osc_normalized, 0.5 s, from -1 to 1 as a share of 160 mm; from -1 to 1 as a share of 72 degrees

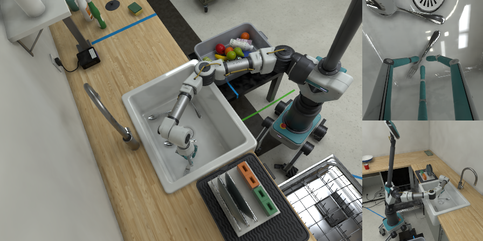R 747 -283 19, 0 6 -100, -45 89 5, 24, tips 0 -18 200, 16 9 200, -16 9 199. Base. Camera 950 82 1285, -24 -39 -89, -67 73 -14

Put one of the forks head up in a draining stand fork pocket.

[-0.001, 0.005, -0.071, 0.000, 0.000, 0.000, 0.73, 0.000, 0.000, 0.000, 0.000, 0.000, 0.000, 0.000, 0.000, 0.000, 0.000, 0.000, 0.000]
